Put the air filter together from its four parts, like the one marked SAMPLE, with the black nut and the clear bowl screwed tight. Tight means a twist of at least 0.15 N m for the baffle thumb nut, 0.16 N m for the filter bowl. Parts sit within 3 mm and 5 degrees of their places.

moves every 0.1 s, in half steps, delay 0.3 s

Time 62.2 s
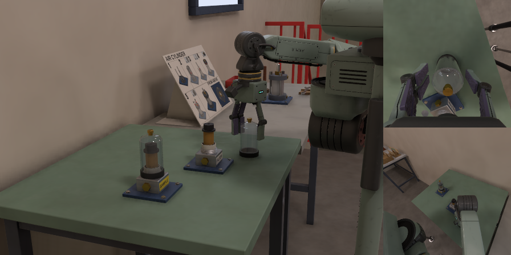C516 R540589553500600500564500423071e627545569

hold
hold
hold
hold
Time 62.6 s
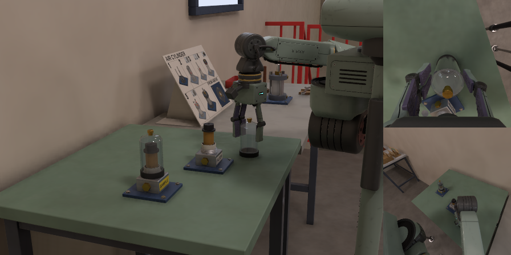C516 R540590553500600500564500423062e627545569

hold
R500500500500500500492
hold
hold
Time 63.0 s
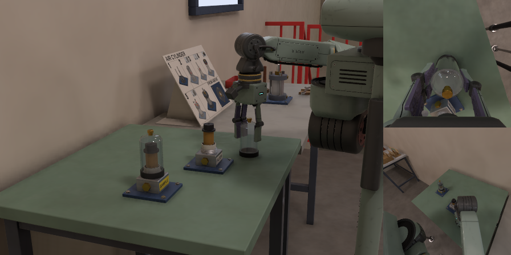C516 R540590553500600500564500423051e627545569

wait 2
R500488500500480500500
R500474500500460500500e503486497
R499458498500438500500e497472493
R497446497500420500500e492464492
R488436492500414500500e476474504
R481430486500412500500e465472509
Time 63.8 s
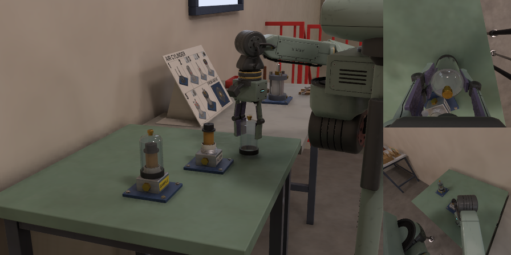C516 R540587553500600500574500433051e627545569

R472430481500412500500e453470512
R464436477500412500500e435482522
R457442471500410500500e431474517
R453448466499412498500e428470514
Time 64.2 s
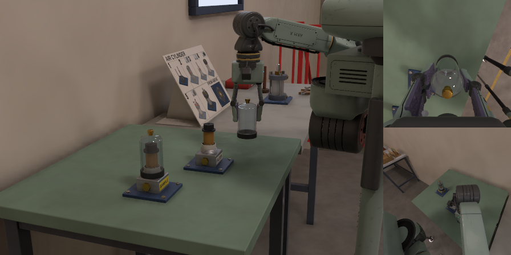C516 R538573551500600500600500490051e623538569

R449450463500412500500e413484520
R445456463500410500500e407494521
R445462463500412500500e419478505
R447466462500414500500e419480500
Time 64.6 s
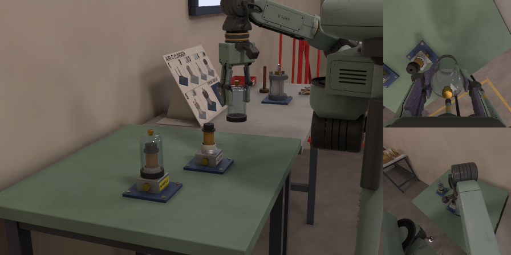C516 R529560545500600500585500553051e608532573

R449486463501412502500e413510511
R454510470498416501500e418532516
R471526482500432500500e460520509
R487530490501450502500e491512504
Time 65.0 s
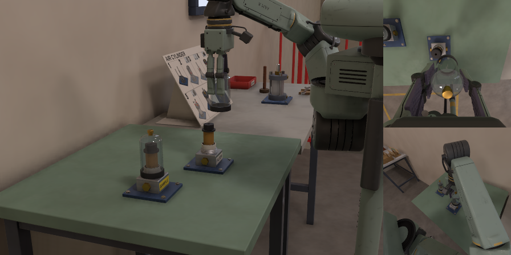C516 R517551537501600500532499595051e589529575

R498522496501474502500e502510506
R500512500
hold
hold
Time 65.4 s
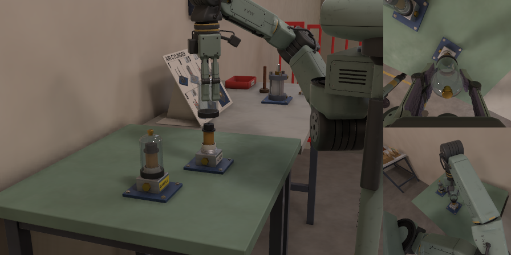C516 R510555532500600501480499598051e578533577

R500500500
hold
R500502500
R501510502
R501524502
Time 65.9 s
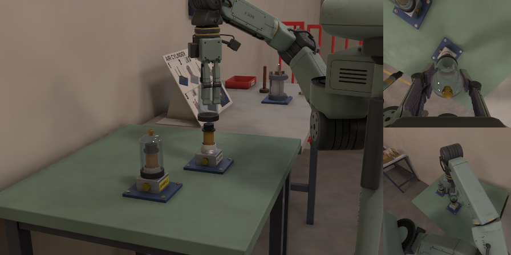C516 R510557532500600501477499597051e578534577

R501540502
R500550500
R500558500
R500562500e513528510
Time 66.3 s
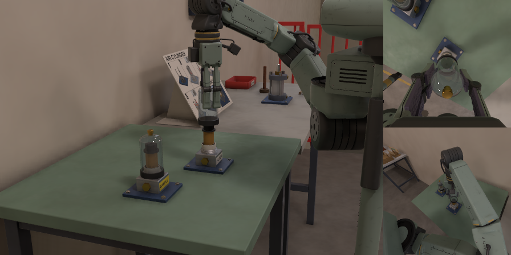C516 R510561532500600501477499597051e579536578

R500552500e520506502
R502538499e524488496
R502522499e518488497
R500510500498508501500e510494498
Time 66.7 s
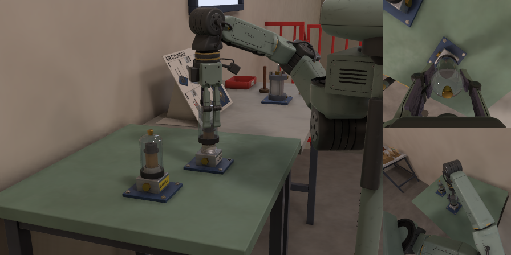C516 R510574532500600501477499597051e580542580

R499504503500550500500e518472490
R499504503500594500500e520464487
R501504502500616500500
R500504500500620500500e524458481
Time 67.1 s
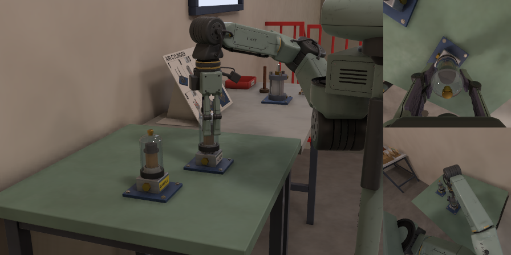C516 R510577532500600501483499599051e584540580

R500504500500620500500e511482491
R500504500500620500500e504498498
R500504500500622500500e501502502
R500504500500622500500e501502502
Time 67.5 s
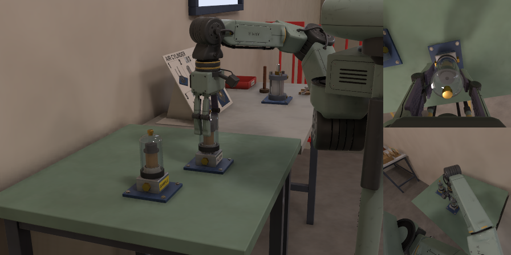C516 R510578532500600501554499584051e588531576

R498504501500620500500e499504503
R498504501500618500500e498504501
R498504501500622500500e498504501
R498504501500618500500e499504503
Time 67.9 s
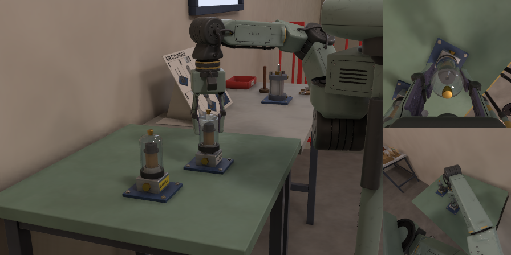C516 R510578532500600500600500509051e588530575

R498504501502620499500e497504503
R498504501502618499500e499496498
R498504501500620500500e501498497
R498504501500620500500e499504503
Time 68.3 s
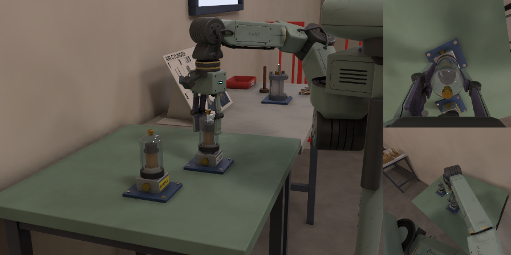C516 R510578532500600500561500421051e589531576

R498504501502622499500e496510506
R498504501502622499500e498500501
R498504501502620499500e501494497
R498504501502620499500e499496498
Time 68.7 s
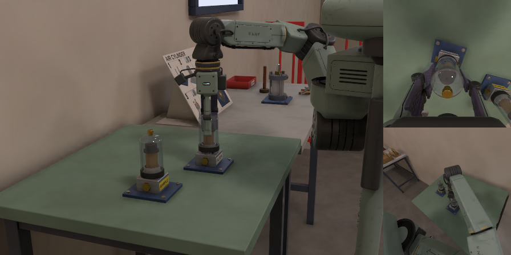C516 R510578532500600500476500403051e589530575

R498504501502622499500e498500501
R499504503502620499500e496502502
R499504503502622499500e501494497
R499504503501610497500e499496498
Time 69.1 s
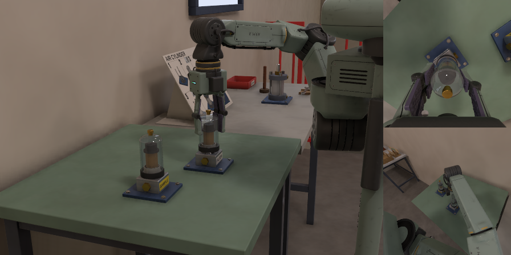C516 R510578532500600500414500448051e589530575

R499504503499568498500
R499504503499526498500
hold
hold
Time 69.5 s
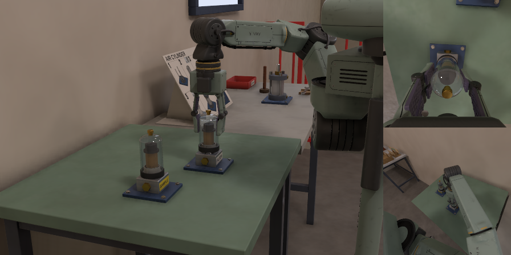C516 R510578532500600500407500538051e589530575

R498502501502490499515e492510506
R498502501502472499512
R498500501499438498500
R498498501499404498500
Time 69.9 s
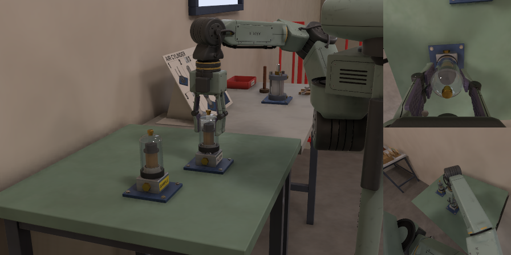C516 R510578532500600500409500542051e590529575

R500500500500390500500e474550520
R499500498500390500500e489522509
R501500497500388500500e498502501
R502500499500386500500e504494498
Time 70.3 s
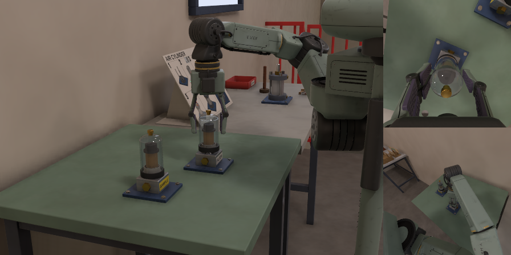C516 R510578532500600500401500488063e585537578

R500500500500386500500e502498499
R500500500500388500500e496506502
R500500500500390500500e498502501
R500500500500386500500e502498499
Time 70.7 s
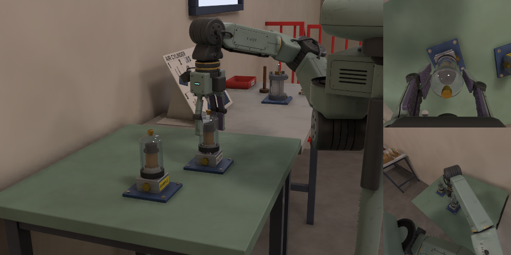C516 R510578532500600500444500417063e584539579

R502502499500390500500e498504501
R500500500499390498500e501502502
R500500500499386498500e504492498
R500500500500390500500e506492498
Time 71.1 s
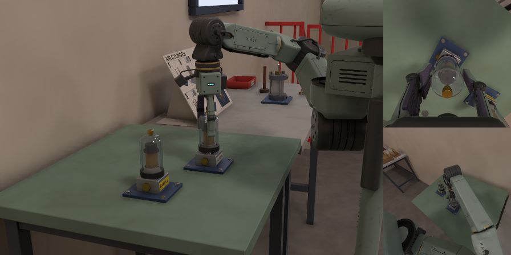C516 R510578532500600501515501401063e584540579

R501500502500390500500e501504502
R501500502500388500500e499506503
R500500500498388501500e502500499
R500500500500388500500e500502500
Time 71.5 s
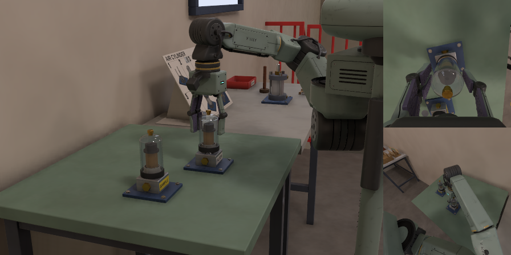C516 R510578532500600501589500454063e584539579

R500500500500386500500e500500500
R500500500500388500500e502496499
R500500500500386500500e504494498
R500500500500388500500e497500499
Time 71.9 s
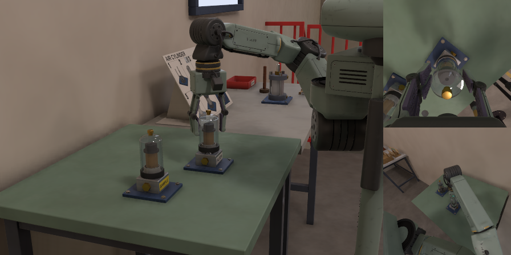C516 R510578532500600501593500536063e584540579

R498500501500388500500e496506502
R498500501500392500481e493510503
R500500500500424500500
R500500500500458500500e493510503
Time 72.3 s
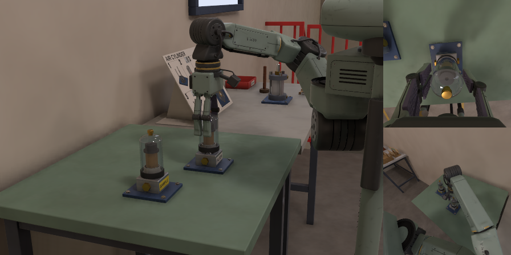C516 R510578532500600500534500594063e584540579

R500500500500482500500
hold
hold
R501500502500502500492
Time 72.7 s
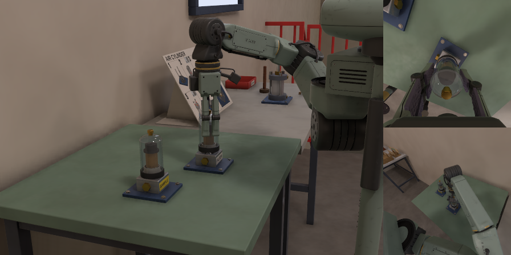C516 R510578532500600500486500599051e582543580

hold
hold
R501500502502550499500
R501500502502598499500
R501500502502616499500e534432472
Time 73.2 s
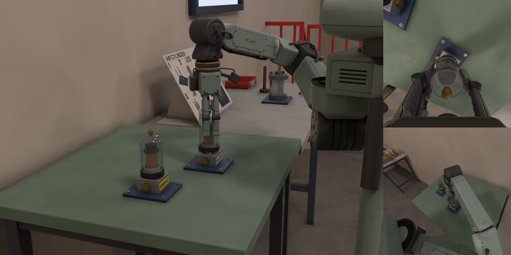C516 R510578532500600500485500599051e582543580

R501500502502618499500e524454481
R500500500502618499500e509480492
R500500500502618499500e503490497
R500500500502616499500e503492497
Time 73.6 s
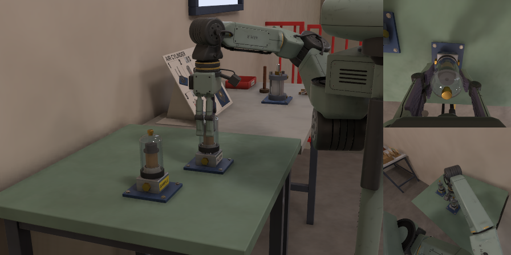C516 R510578532500600500542500591051e587534577

R500500500502616499500e499496498
R500500500501616497500e496500502
R499500498499616498500e494504502
R499500498499618498500e497494497
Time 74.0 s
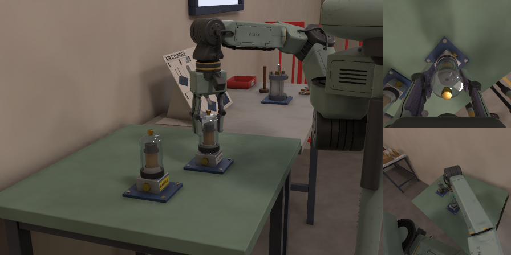C516 R510578532500600500597500523051e589531576

R497500499499616498500e499494498
R497500499499618498500e494502502
R497500499500616500500e493510505
R497500499500616500500e496502502
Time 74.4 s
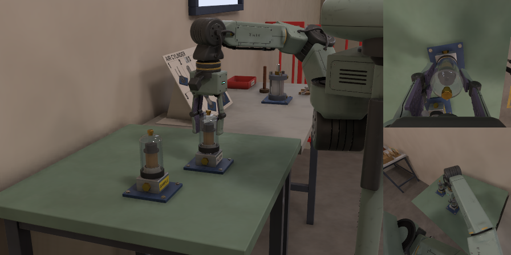C516 R511578532500600500580501440051e589531576

R498500501500616500500e499498498
R496500502500620500500e501496497
R496500502500620500500e500498500
R496500502501618502500e497504503
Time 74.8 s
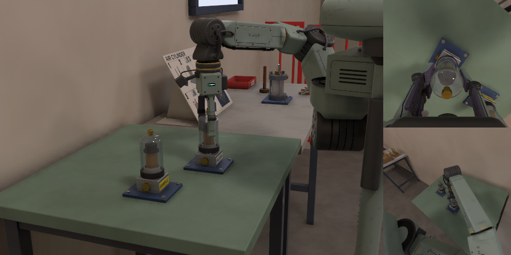C516 R511578532500600501505501400051e588531576

R496500502501616502500e497508503
R497500503500616500500e501498497
R497500503500618500500e503494497
R499500503502618499500e498500501
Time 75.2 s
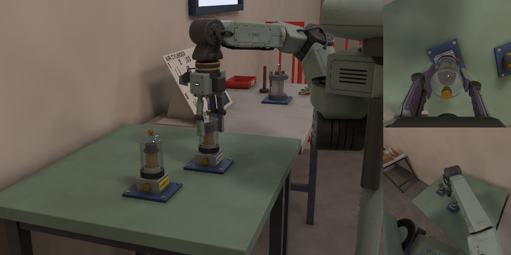C516 R511578532500600500424500434051e588531576

R499500503502610499500e506486493
R499500503502570499500
hold
hold
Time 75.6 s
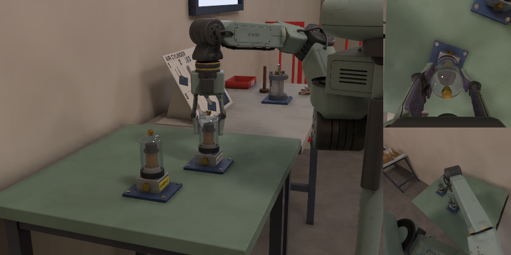C516 R510578532500600500401500517051e588531576

hold
R500500500500500500500
hold
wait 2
R499500503500488500515
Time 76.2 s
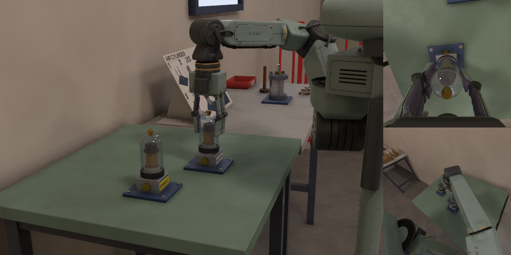C516 R510578532500600500411500546051e589528574

R499500503500470500512
R498500501500436500500
R500500500500406500500e472556525
R500500500500390500500
R500502500500386500500e481534512
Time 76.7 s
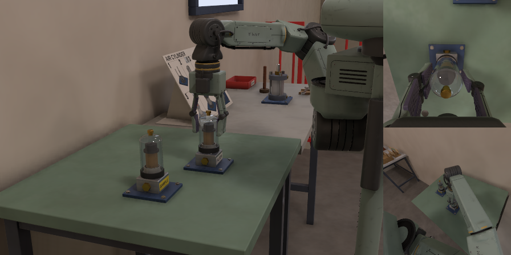C516 R510578532500600500405500531062e589530575

R499502498500386500500e496504502
R501500497500390500500e497498499
R502500499500388500500e496504502
R500500500500386500500e500500500
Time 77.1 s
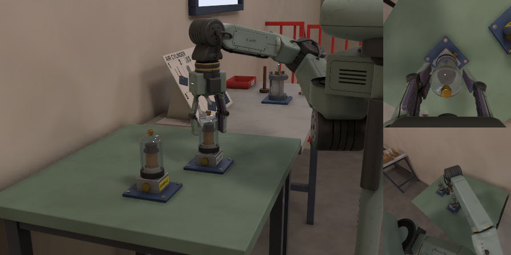C516 R510578532500600500413500451063e584540580

R500500500500386500500e505490496
R502500499500386500500e504496498
R502500499500386500500e499506503
R500500500500388500500e500500500
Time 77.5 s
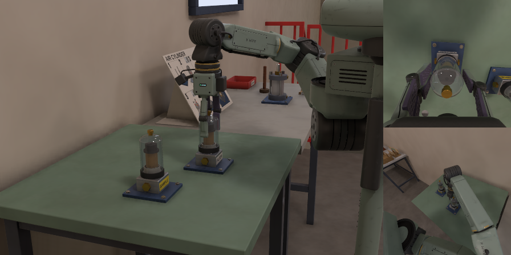C516 R510578532500600500469500405063e584540580

R501500502500386500500e502498499
R501500502500388500500e499506503
R500500500500388500500e500502500
R500500500499388498500e505488496
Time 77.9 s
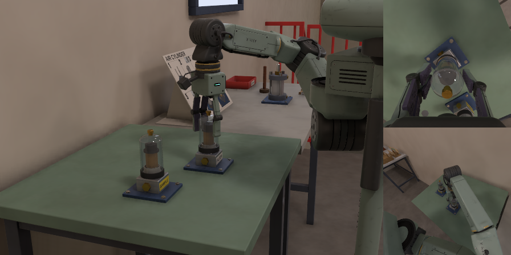C516 R510578532500600501561500421063e584540579

R500500500499388498500e504494498
R500500500500386500500e497508503
R498500501500386500500e499504503
R500500500500388500500e502496499
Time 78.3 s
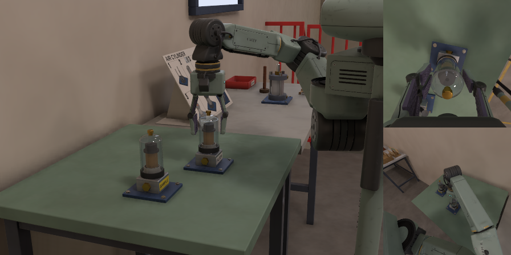C516 R510578532501600500600500493063e584540579

R500500500500388500500e501504502
R500500500500388500500e500502500
R498500501500386500500e504494498
R500500500500394500481e495510504
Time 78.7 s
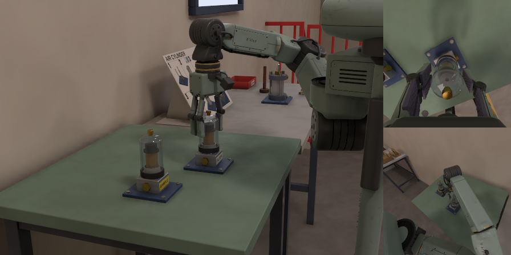C516 R510578532500600501570500571063e584540579

R500500500500422500500
R498500501500458500500
R500500500500482500500
R501500502
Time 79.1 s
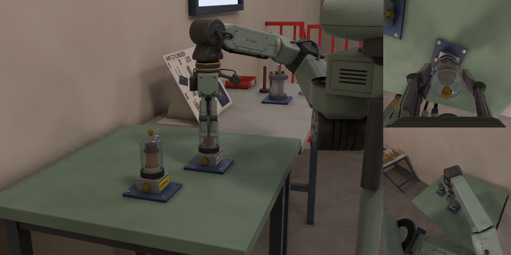C516 R510578532500600500497500600059e583541580

hold
R501500502500502500492
R501500502500510500500
R501500502500550500500
